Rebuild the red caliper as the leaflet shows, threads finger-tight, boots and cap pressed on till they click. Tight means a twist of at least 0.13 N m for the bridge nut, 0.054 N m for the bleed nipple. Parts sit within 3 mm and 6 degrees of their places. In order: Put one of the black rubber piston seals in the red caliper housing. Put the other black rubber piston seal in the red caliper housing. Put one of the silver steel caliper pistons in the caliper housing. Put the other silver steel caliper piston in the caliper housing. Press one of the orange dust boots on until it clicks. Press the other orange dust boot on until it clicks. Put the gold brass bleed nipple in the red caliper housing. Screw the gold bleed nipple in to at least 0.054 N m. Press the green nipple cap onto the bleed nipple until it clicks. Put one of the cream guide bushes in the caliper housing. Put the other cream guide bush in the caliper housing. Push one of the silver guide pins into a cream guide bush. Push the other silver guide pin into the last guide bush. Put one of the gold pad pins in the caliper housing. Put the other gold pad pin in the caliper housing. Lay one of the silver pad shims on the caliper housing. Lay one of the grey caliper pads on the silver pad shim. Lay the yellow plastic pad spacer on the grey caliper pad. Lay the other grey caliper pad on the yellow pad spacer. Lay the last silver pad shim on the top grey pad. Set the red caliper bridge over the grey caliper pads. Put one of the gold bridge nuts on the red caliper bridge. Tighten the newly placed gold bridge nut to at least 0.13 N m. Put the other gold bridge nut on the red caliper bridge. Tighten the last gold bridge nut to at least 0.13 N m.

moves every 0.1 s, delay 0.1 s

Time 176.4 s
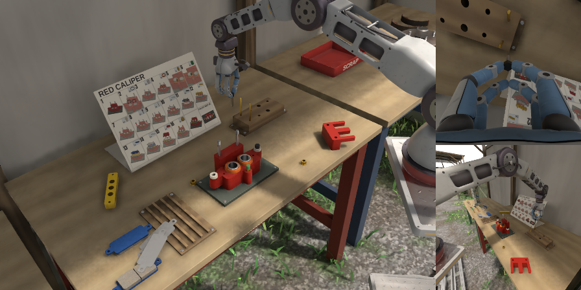C538 R498695588500600500451500413010t518486647i518513647m482507644r482494644e560599527

R493470448
R492481440500501500500
R491487438499502499500
R491490437499502499500
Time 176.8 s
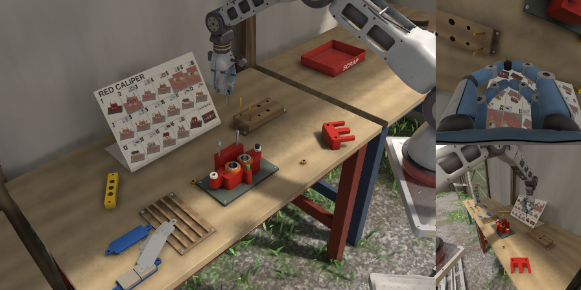C538 R494683565499600501450500413010t518486647i518513647m482507644r482494644e560579514

R491490437
R491489437500501500500
R491490437499502500500
R491490437499502500500
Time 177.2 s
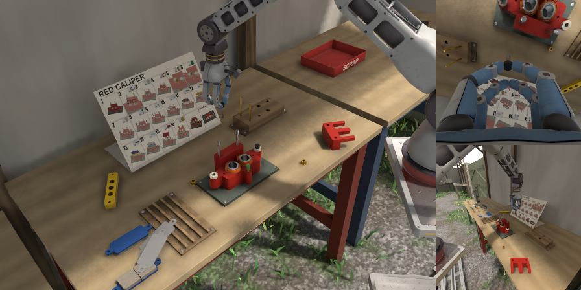C538 R489679538500600501448501415010t518486647i518513647m482507644r482494644e559568499

R491490437499502500500
R491492437
R492497439500501500500
R493515446500502500500
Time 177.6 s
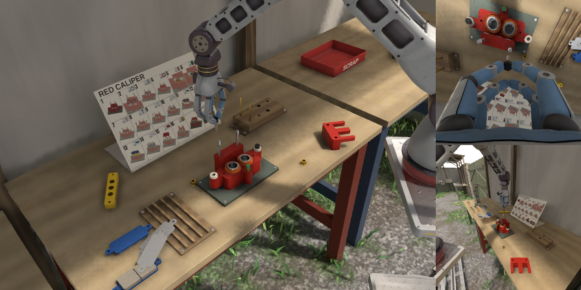C538 R484675511500600500446500416010t518486647i518513647m482507644r482494644e558561484

R493533456
R496547474
R499549490
R500540499
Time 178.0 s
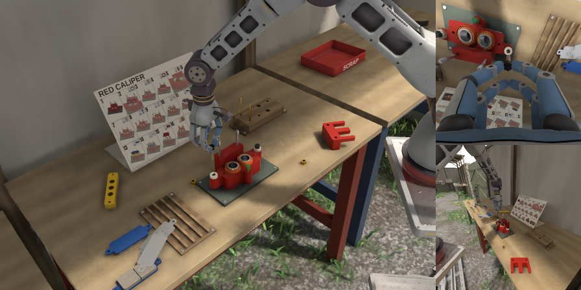C538 R481690496500600501444501417010t518486647i518513647m482507644r482494644e552564476

R500526500
R500512500
hold
R500500500
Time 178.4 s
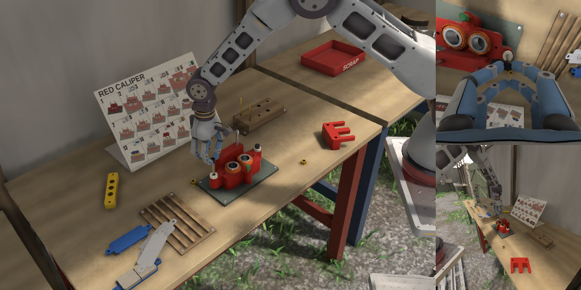C538 R481700495500600500444500417010t518486647i518513647m482507644r482494644e547571477

hold
hold
R500503501500500499500
R500506501501500499500
R500506501
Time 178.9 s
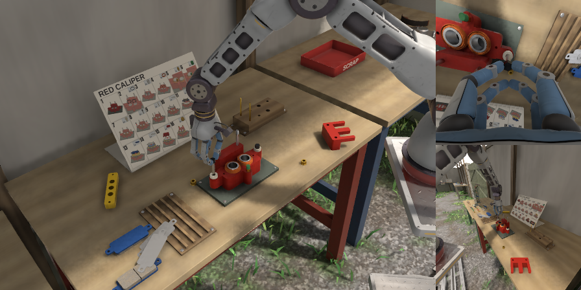C538 R481700496500600500444500417010t518486647i518513647m482507644r482494644e547572477

R500505500
R500505500
R500505500
hold
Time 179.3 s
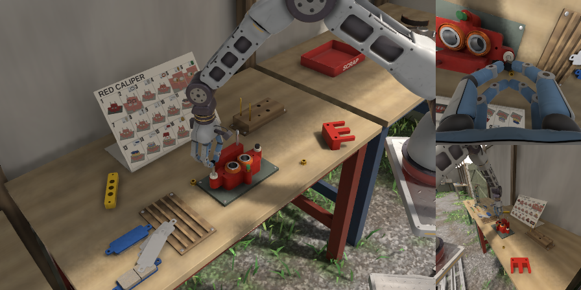C538 R481703496501600501444501417010t518486647i518513647m482507644r482494644e545573478

hold
hold
R499506500
R500513500
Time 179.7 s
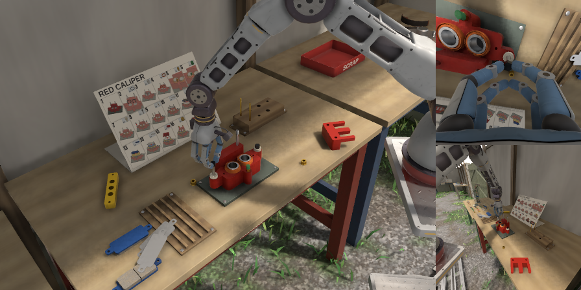C538 R481704496500600501444501417010t518486647i518513647m482507644r482494644e545574478

R500518500
R500518500
R500515500
R500510500t500505498i500494498m500499500r500501500
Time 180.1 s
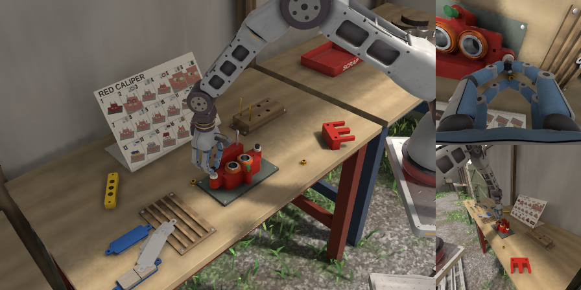C538 R481711496501600501444501417010t518486647i518513647m482507644r482494644e543578478

R500505500t500502500i500498500
Rt500499500i500501500m500501500r500499500
hold
Rt500499500i500501500m500501500r500499500
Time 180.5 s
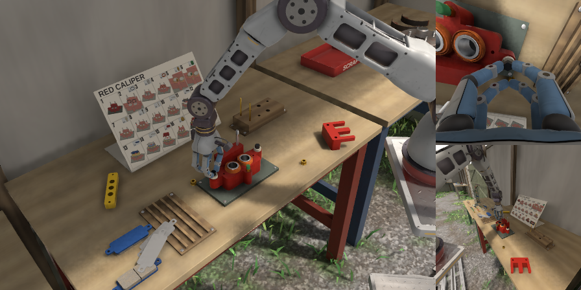C538 R481713496500600501444501417012t518485647i518514647m482508644r482493645e542580479

Rt500499500i500501500m500502500r500498500
Rt500497500i500503500m500503500r500497500
Rt500496500i500504500m500504500r500496500
Rt500497500m500505501r500494501
Rt500499500m500505502r500494502
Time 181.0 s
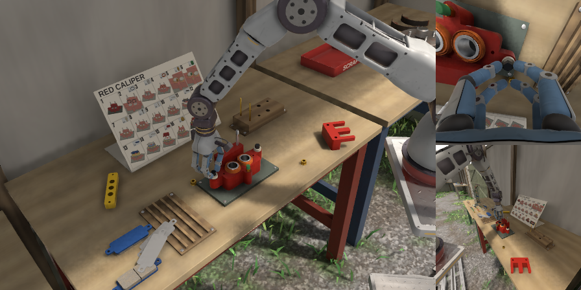C538 R481713496500600501444501417019t518482647i518517647m482511644r482490644e542580479

Rm500505502r500494502
Rm500504501
Rr500497501
Rm500502500r500498500
hold
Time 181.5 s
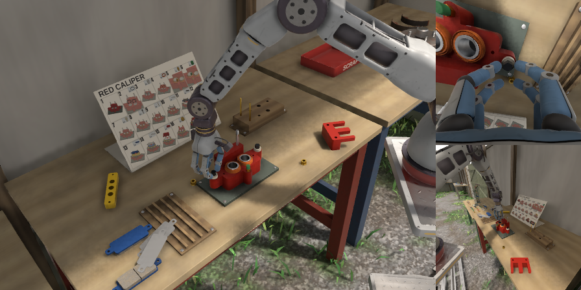C538 R481713496500600501444501417021t518481647i518519647m482517646r482483647e542580479

R500498500
R500490500
R500478500t500502499i500498499m500499500r500501500
R501463503t500504499i500495498m500497499r500504499
R503453509500501500500t500507498i500491497m500492498r500508498
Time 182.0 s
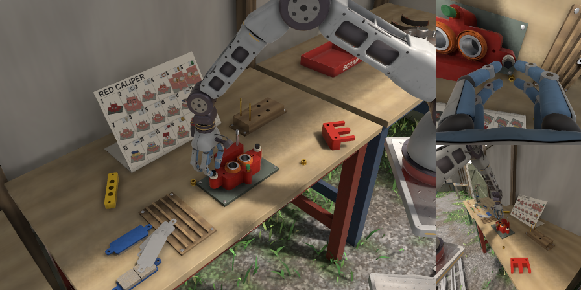C538 R481709496500600501444501417021t518482647i518518647m482518646r482482646e543577478

R509454525500502500500t500500501i500499500m500500501r500501500
R515463541500504500500t500499501i500502501m500501501
R519479552499505499500t500497501
R521492557499505499500r500498501
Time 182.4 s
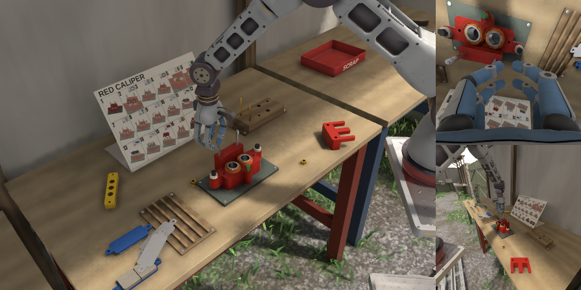C538 R485690506500600501442501419014t518484647i518514646m482515646r482486646e553565482

R521499560500505500500
R522499560501505500500
R521500560500505500500
R522501560500505500500
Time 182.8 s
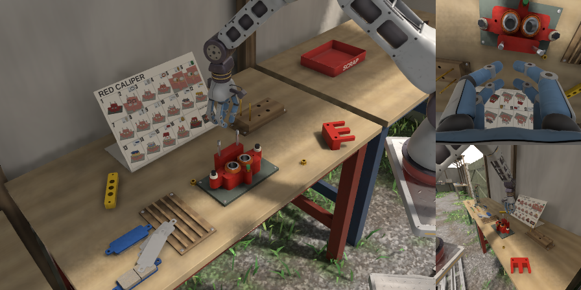C538 R495688531500600500436501423016t518483647i518516646m482516646r482484647e559565495

R522500560500506500500
R522500560500506500500
R522500561501505500500
R521502559501505500500
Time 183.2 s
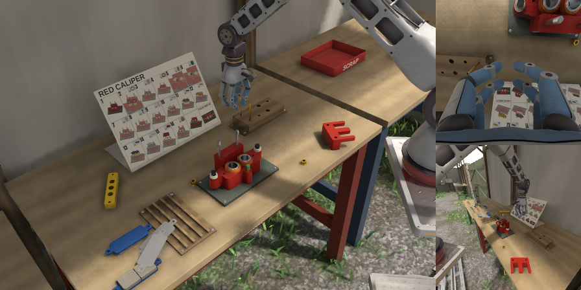C538 R506688556500600499430500429016t518483647i518516646m482516646r482484647e565569509

R518511551500504500500
R515520541500504500500
R509524524
R504520510
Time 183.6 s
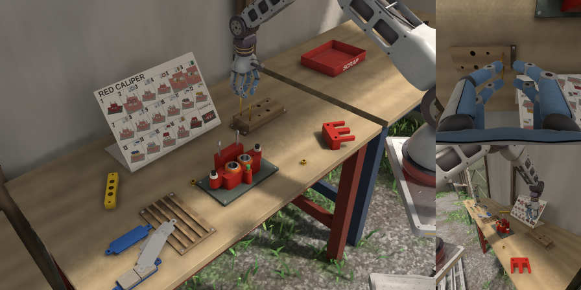C538 R515693578500600499425500434017t518483647i518516646m482516646r482484647e568577521

R500512502
hold
hold
hold
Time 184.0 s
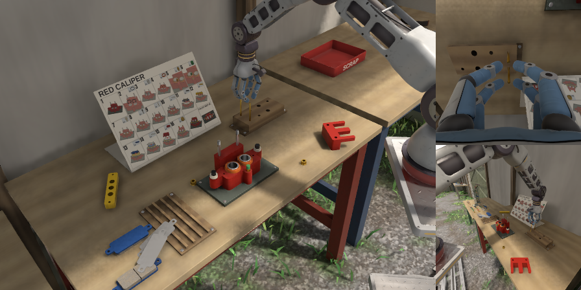C538 R516698581500600500425500434017t518483647i518516646m482516646r482484647e568581524

R500510499
R500519499
R500521500
R500515500
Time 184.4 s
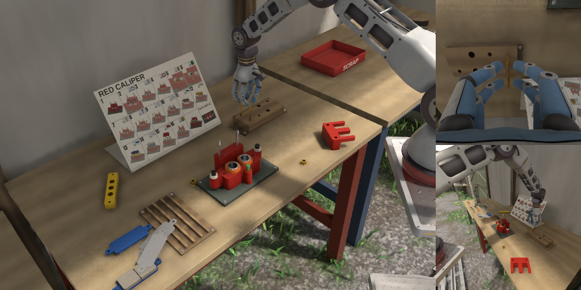C538 R516703580500600500425500434017t518483647i518516646m482516646r482484647e567583524

R500509500
hold
hold
Rt500502500i500499500m500499500r500502500
Rt500505500i500496500m500495500r500505500
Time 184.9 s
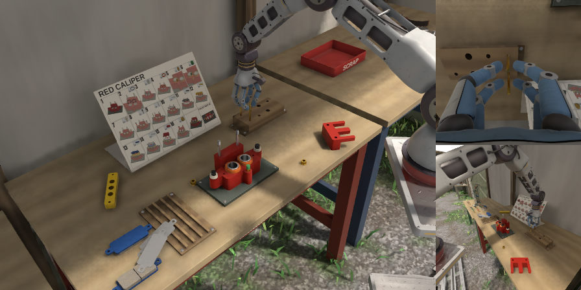C538 R516707580500600500425500434016t518483647i518516646m482516646r482484647e566586525

Rt500505500r500505500
Rt500505500i500496500m500495500r500505500
Rt500505500i500496500m500495500r500505500
Rt500505500i500496500m500495500r500505500
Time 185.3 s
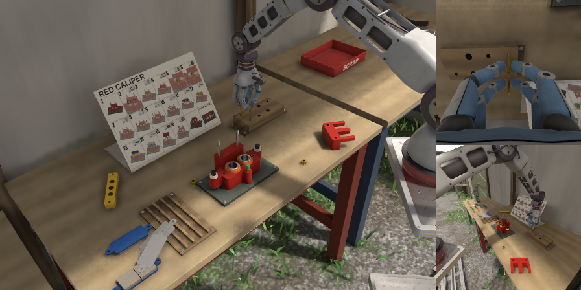C538 R516707580500600500425500434007t518489647i518512646m482511647r482489647e566585525

Rt500505500i500496500m500495500r500506500
Rt500500499i500501500m500495500r500505500
Rt500504498i500494498m500496498r500504498
Rt500505497i500492496m500494496r500506496
Rt500506498i500491497r500506496
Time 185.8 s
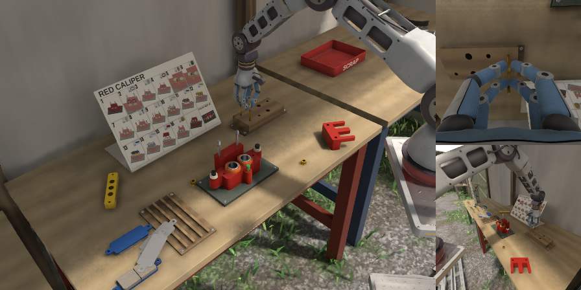C538 R516706580500600500425500434003t518492647i518511647m482507647r482493647e566585525

hold
hold
R500491500t500508497i500489495m500491496r500509496
R500481500i500488495m500490496r500510496
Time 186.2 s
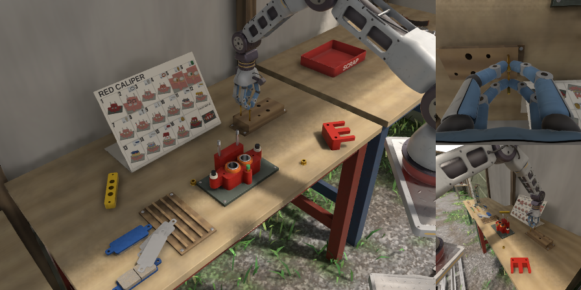C538 R516707580500600500425500434001t518492647i518510647m482506645r482494646e566585525

R500472500
R500467498m500490496
R500460490500498500500t500508496r500510495
R500457480500496500500
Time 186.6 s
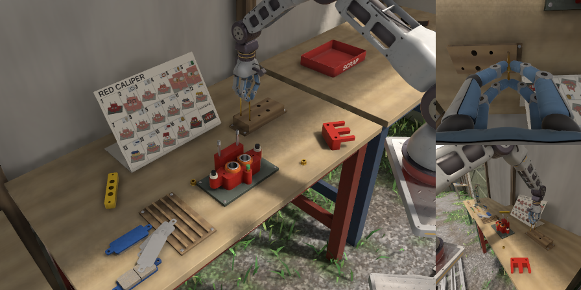C538 R516696580500600500425500434001t518493647i518510646m482506646r482495646e568579523

R500465465500493500500
R500477452500491500500
R500488444500490500500
R501494442500490499500
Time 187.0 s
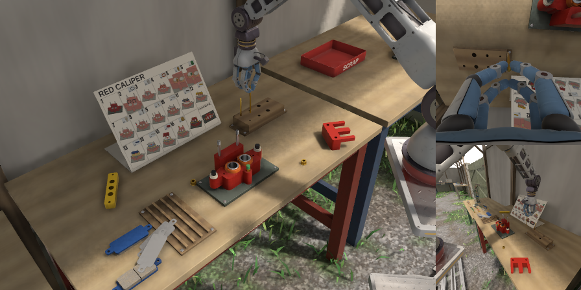C538 R515681566500600500431500427001t518493646i518510646m482506646r482495646e572564512

R501497442499489499500
R500497442499489500500
R500499442499489500500
R500503444500490500500
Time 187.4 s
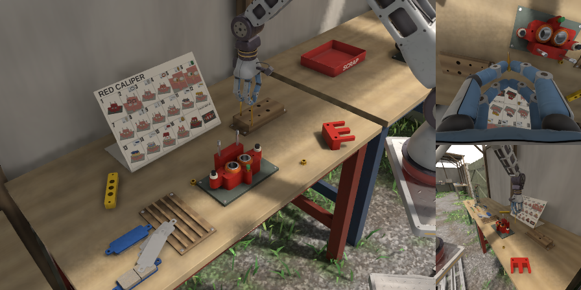C538 R514679541500600500444500417001t518493646i518510646m482506646r482495646e572555498

R501516455500492500500
R501526469499494500500
R500528484
R499520494500499500500
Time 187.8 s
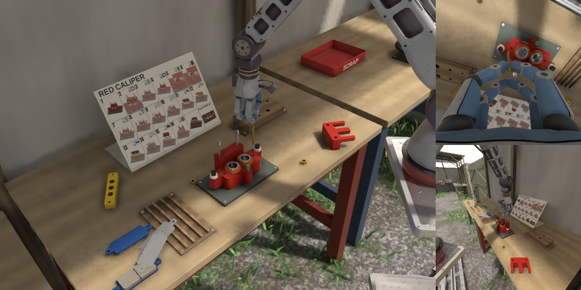C538 R514685521500600500455500411001t518493646i518510646m482506646r482495646e570553490

R500511499
hold
hold
hold
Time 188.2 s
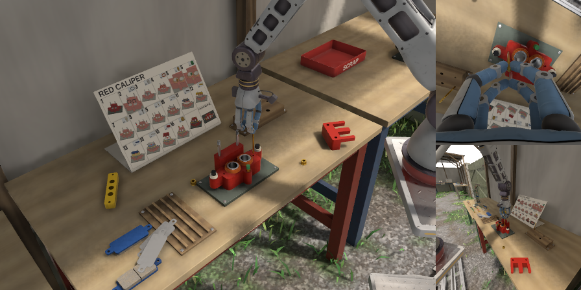C538 R514691520500600500456500410001t518493646i518510646m482506646r482495646e567555490

R500503501499500501500
R500505501499500502500
R501507501
R501506500
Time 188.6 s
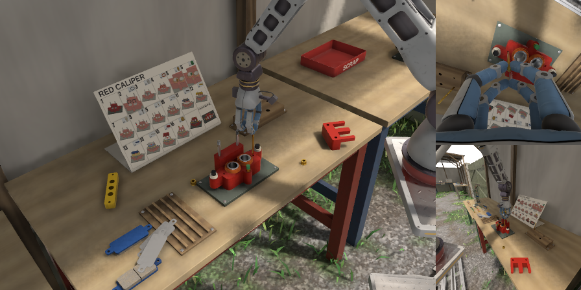C538 R514692520499600500455499410001t518493646i518510646m482506646r482495646e567555491

R500504500
hold
Ri500487494
hold
R500501500
R500504501
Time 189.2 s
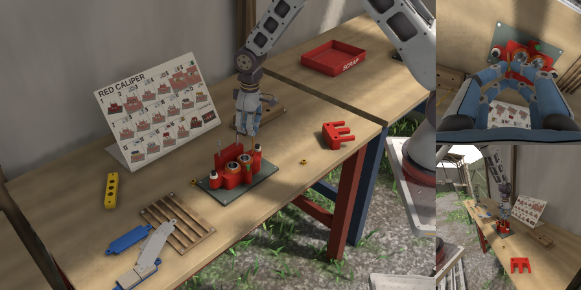C538 R514694520498600500456499410001t518493646i518510646m482506646r482495646e566556491

R500508501
R500513500
R500517500
R500517500
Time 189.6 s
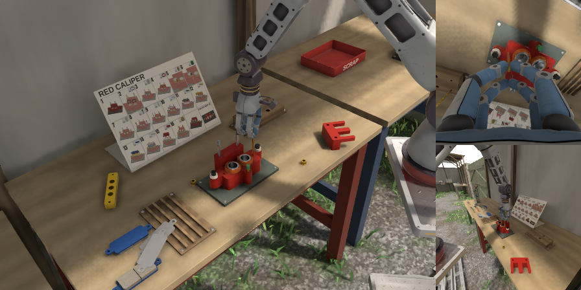C538 R514697520498600500456499410001t518493647i518510646m482506646r482495646e564558492

R500512500t500506498i500491496m500492497r500508497
R500506500t500502499i500497499m500497499r500503499
R500502500t500499500i500501500m500501500r500499500
hold
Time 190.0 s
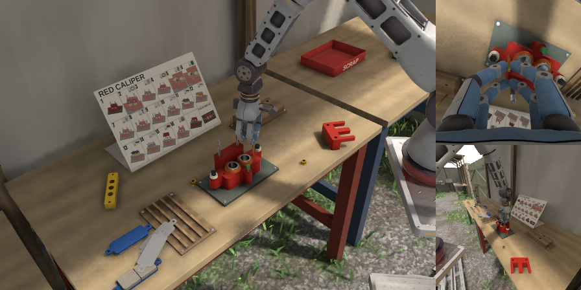C538 R514702520498600499456499410001t518493647i518510646m482506646r482494646e562561494

Rt500499500i500501500m500501500
Rm500501500r500499500
Rt500497500i500503500m500503500r500497500
Rt500493500i500506500m500506500r500492500
Rm500507500
Ri500503500
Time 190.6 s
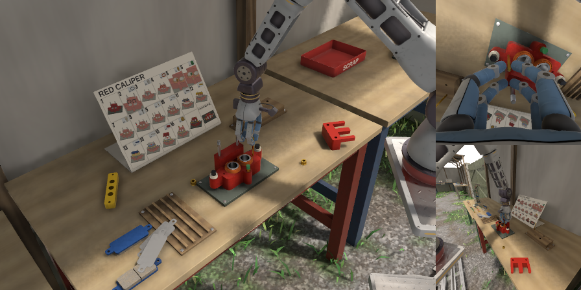C538 R514702520498600500456499410009t518488647i518514647m482510646r482490646e562561494

hold
Ri500499500r500498501
hold
hold
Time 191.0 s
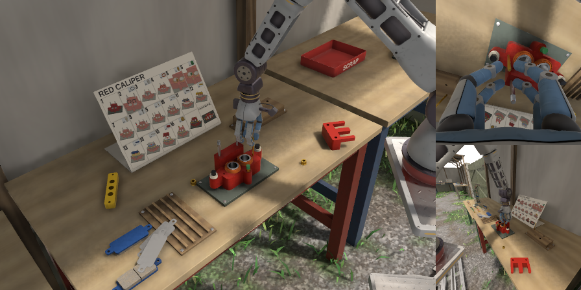C538 R514702520498600500456499410017t518484647i518517647m482515646r482485646e562561494

hold
R500490500
R500479500
R500467501
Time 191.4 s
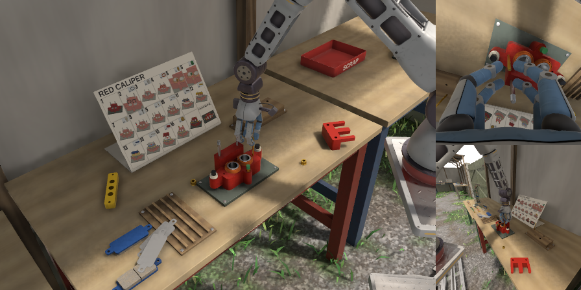C538 R514701520498600500456499410016t518484647i518516647m482516646r482484647e563561494

R499460506m500501501
R497457521500501500500
R495462537500502499500
R493477551500503499500
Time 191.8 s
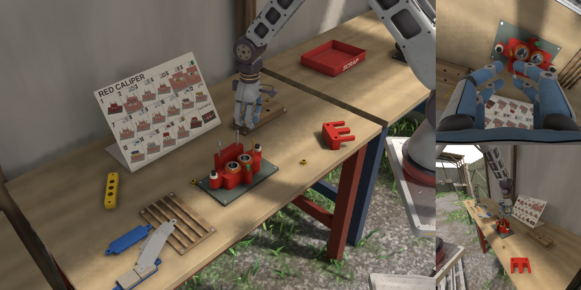C538 R514685524498600500455499411016t518484647i518516647m482516647r482484647e570553491

R491492558500503500500
R491502562500503500500
R491504562500503499500
R491505562500504499500
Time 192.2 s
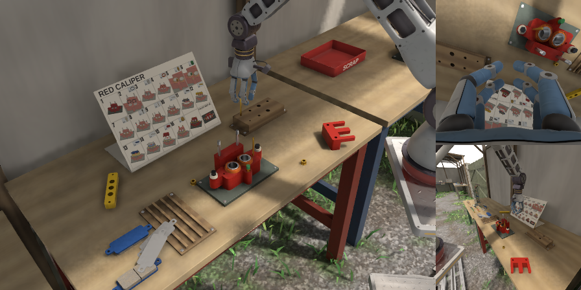C538 R511679548499600499451499413016t518484647i518516647m482517647r482484647e571558502

R491507561501504500500
R491510560501503500500
R491517557501503500500
R493528544
